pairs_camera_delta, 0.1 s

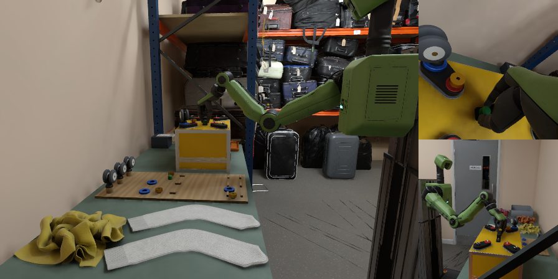R -21 -96 1272, 1 98 20, -83 -11 55, 7, tips 17 31 124, 16 61 125, 7 45 63, -11 43 55. Base. Camera 391, 0 -98 -20

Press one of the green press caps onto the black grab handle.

position x=+0 y=+0 z=+0 rotation rx=+0.1 ry=+0.1 rz=+0.0 grip=+5 thumb thumb_x=+0 thumb_y=-4 thumb_z=+0 index index_x=-1 index_y=+6 index_z=+0 middle middle_x=+0 middle_y=+0 middle_z=+1 ring ring_x=+0 ring_y=+0 ring_z=+1
